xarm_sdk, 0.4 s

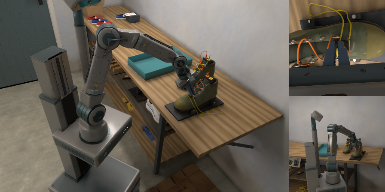R 456 370 116, 39 24 -89, -50 -76 -42, 5. Base. Camera 645 -578 820, -35 70 -62, 88 48 4
arm.set_servo_cartesian([455.7, 369.9, 116.1, -154.4, -10.3, -38.2])
arm.set_gripper_position(40)
base.move(0.0, 0.0, 0.0)

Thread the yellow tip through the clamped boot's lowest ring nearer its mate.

arm.set_servo_cartesian([446.3, 377.0, 112.0, -154.7, -9.0, -37.7])
arm.set_gripper_position(2)
base.move(-0.1, 0.0, 0.0)
